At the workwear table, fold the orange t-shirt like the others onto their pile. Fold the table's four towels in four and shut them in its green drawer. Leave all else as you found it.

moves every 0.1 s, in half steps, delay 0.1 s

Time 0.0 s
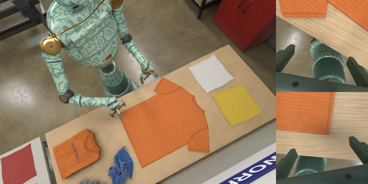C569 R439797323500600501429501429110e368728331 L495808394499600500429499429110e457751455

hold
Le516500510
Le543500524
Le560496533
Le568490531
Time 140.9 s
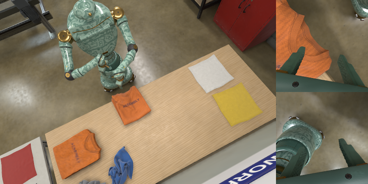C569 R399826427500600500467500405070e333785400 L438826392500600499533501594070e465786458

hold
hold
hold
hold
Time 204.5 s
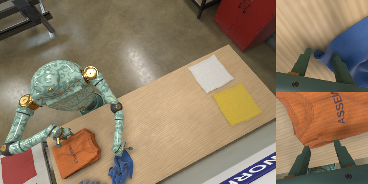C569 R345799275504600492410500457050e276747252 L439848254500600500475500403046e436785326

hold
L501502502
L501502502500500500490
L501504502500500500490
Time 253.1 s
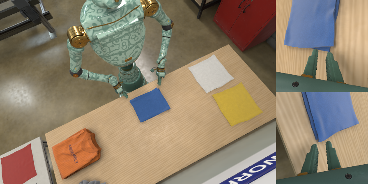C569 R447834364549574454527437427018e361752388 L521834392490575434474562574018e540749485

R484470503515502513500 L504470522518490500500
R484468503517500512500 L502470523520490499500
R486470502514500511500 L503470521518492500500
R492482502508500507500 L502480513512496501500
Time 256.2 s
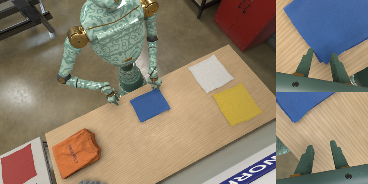C569 R432813343526594477499476403035e351735368 L512824374511596472407519531036e506763461

R490490478505506502500 L487502482505482502500e490498469
R497498493503502501503 Le524498490
R499498498502502499500 L497500499500496500500e530498494
R493492486504506500500 L490504489504486503503e502498477
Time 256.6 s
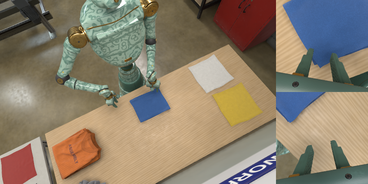C569 R430812340525595479496479402038e351734367 L510825372512596476404518523036e507762457

R487488473507510501500 L483506479506478504500e479498461
R490492478 L487502482504484503500e497498470
L493500495e523498487
R500496496501502502500 L497500499501494502500e525496488
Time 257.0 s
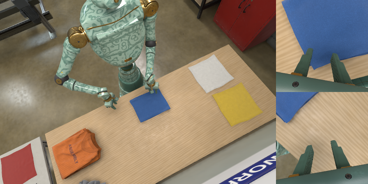C569 R428811336523595481492482402038e351732365 L507825368513597480402516513039e507762451

R493490486505508502500 L490504489504484505500e499494470
R488488475507510501500 L484504477506478504500e480494459
R490494478504506500500 L485502483505486502500e497496470
R497498493 Le521496488
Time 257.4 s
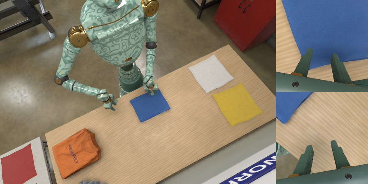C569 R427809332522596483487486402038e351730363 L505826365513598485401513502039e506761445

R499496498503502501503 L499500498501496502500e523496489
R493490486505508502500 L491504486504484503500e499492470
R485486469507512501505 L481506474507472505503
R481484460509512500500 L473504467509468505500
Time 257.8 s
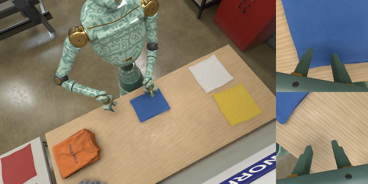C569 R425807329520597485482489402043e351729362 L503827362512599489401511491042e506759438

R483486466510512502500 L475504472509472505500e482482449
R494490483 L487502486e508486467
Le523494489
R499496498500502500500 L500500500500496500500e522494491
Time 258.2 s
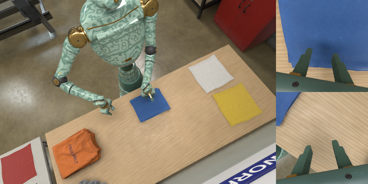C569 R423805324518598489477493403043e351727360 L500828359512599495403510479042e506756431

R492492484504506500500 L488502488504484503500
R486488471507510501500 L480504476506478504500
R490492480 L484502481504484505500e499480465
R497496495502502499500 Le524488482
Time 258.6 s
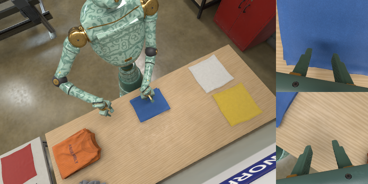C569 R421804320518598491472496404043e352726358 L496829355510599499406509468042e505753424

Le533492491
R501498502500500500503 L499500503500500500503e530492488
R494494487503504501500 L489502492504490503500e507482472
R486490471507510501500 L482506477506478504500e481468451
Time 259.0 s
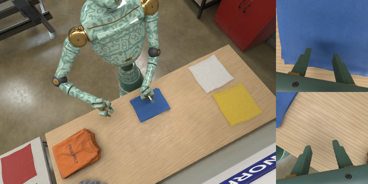C569 R421803319518598492471497404046e352726358 L496829355510600501407509464045e510750420

R490490476507508501500 L483502479506480504500
hold
hold
hold
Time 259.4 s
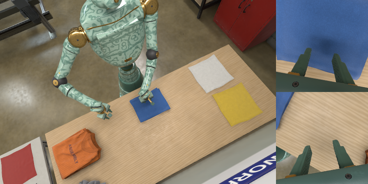C569 R420802316517598494467500406046e353725357 L494829352508600504410509456045e507746414

hold
R497500499
hold
L500500500
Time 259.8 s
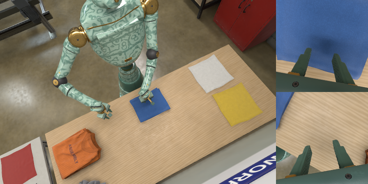C569 R419802316517598494467500406046e353725357 L494829352508600504410509456045e507746414

hold
hold
hold
B500496500
B500488500
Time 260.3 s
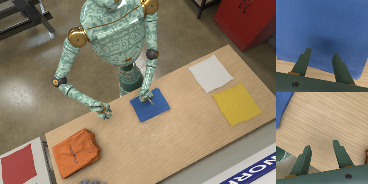C569 R419802316517598494467500406046e352725357 L494829352508600504410509456045e507746414

B500478499
R495502498 B500470499
B500464499
B500460499
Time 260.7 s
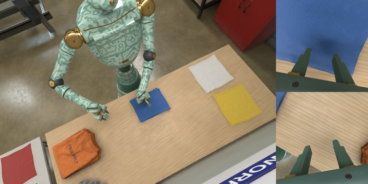C569 R410802312517598494467500406046e341725351 L484829347508600504410509457045e496746408

B500459499
B500462500
B500467500
B500473499
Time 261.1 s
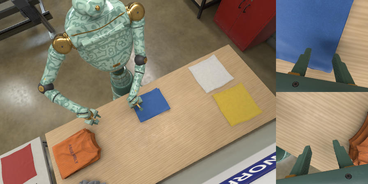C569 R394802304517598494467500406046e326725344 L469829340508600504410509457045e481746401

B500482499
hold
hold
hold
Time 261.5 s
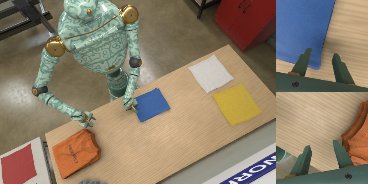C569 R388802301517598494467500406046e322725343 L463829337508600504410509457045e477746399

hold
L497498499e502508504
R497498499e495506498 Le505516506
Re494508496 L501498502e508524507
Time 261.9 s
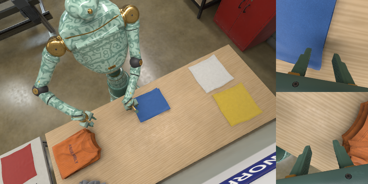C569 R388802302517598494467500406046e321726342 L463829337508600504410509457045e477748400

Re494510496 Le509530509
Re491514495 Le509536509
Re491516495 Le509540509
R500498500e491518495 Le506542508
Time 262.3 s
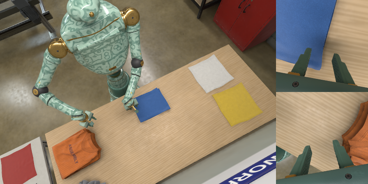C569 R389802302517598494467500406046e320728342 L463829337508600504410509457045e479755402

Re490520494 Le506544508
Re490522494 Le505548506
Re490522494 Le503548505
Re490522494 L498498501e500546504
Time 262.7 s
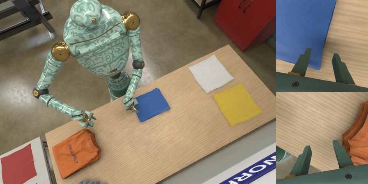C569 R389802302517598494467500406046e318733340 L463829337508600504410509457045e480766404

Re492520493 Le499544503
Re492522493 Le496544502
Re493522495 Le494544501
Re493522495 Le493544499
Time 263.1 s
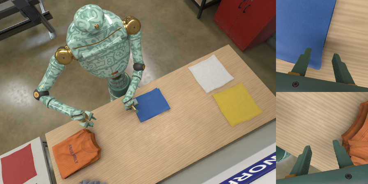C569 R389802302517598494467500406046e316738339 L463829337508600504410509457045e480776404

Re495520494 L500500500e492542497
Re495518494 L500502500e490536498
R500500500e496514495 Le490528498
R501502502e498512496 Le492522497
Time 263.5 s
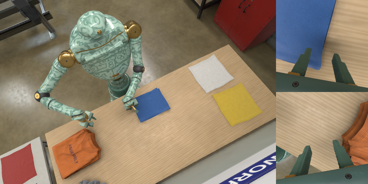C569 R389801302517598494467500406046e315742338 L463829337508600504410508457045e478784404

Re497512499
hold
hold
hold
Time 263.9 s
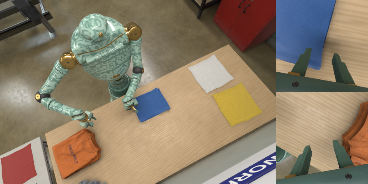C569 R389802302517598494467500406046e315743337 L463829337508600504410509457045e477786404

hold
L506518504502500495500
L509534505504500489500
L510540506506500488500
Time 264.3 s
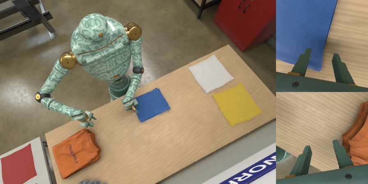C569 R389802302517598494467500406046e315743337 L464833337512599506411513457045e478785404

L510538506506500488500
L510538506504498489500
L507536505504500489500
L504522505
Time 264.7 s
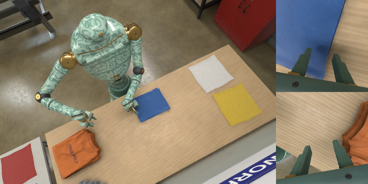C569 R389802302517598494467500406046e315743337 L466841339520597510412522458045e478784402

hold
hold
L500498500
hold
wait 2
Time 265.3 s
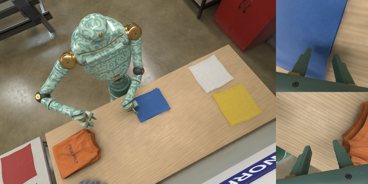C569 R389802302517598494467500406046e315743337 L466842339521597510412523458045e478784402

L498498501
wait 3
L500508500499500503500
L500516500497500508500
L500518500495500509500
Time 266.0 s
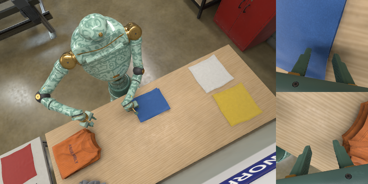C569 R389802302517598494467500406046e315743337 L466844339518598509412520458045e479784402

L500516500495500509500
L501514502
L499512503
L498512501
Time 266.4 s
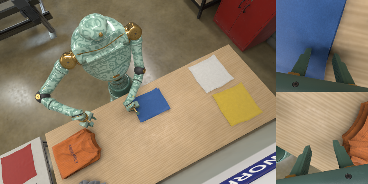C569 R389802302517598494467500406046e315743337 L466847339514599507411516457045e481785403

L500510500
hold
L500502500
hold
hold
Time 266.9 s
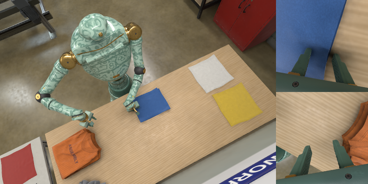C569 R389802302517598494467500406046e315743337 L466848339514599507411516457045e481785403

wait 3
L501502502501498497496
L504502503501498497492
L506502504502500495500
L506500504502500495495
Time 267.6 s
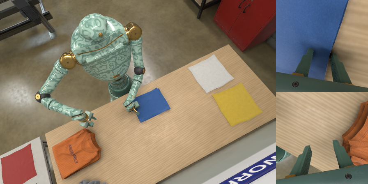C569 R389802302517598494467500406046e315743337 L466848339516598508411518457037e480785403

L506500504502500495500
L505500502502500495497
L505500502502500495500
L505500502502500495496
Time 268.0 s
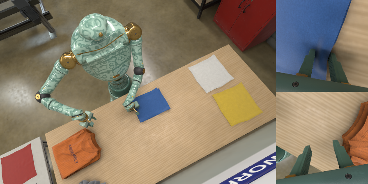C569 R389802302517598494467500406046e315743337 L467848339519598509412521457029e480784402

L506500504502500495500
L505500502504500494496
L504500503504500494500
L504500503504500494494
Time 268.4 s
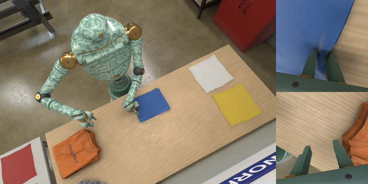C569 R389802302517598494467500406046e315743337 L468848340524596511413526458021e479784401

L504500503502500495500
L506498504502500495495
L506498504
L505498502501500497500
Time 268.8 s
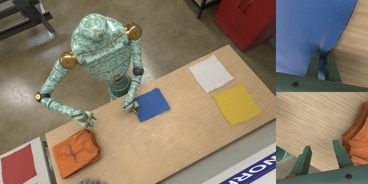C569 R389802302517598494467500406046e315743337 L469848340527595513414530458012e478784401

hold
L501500502
hold
hold
L500500500500500500494
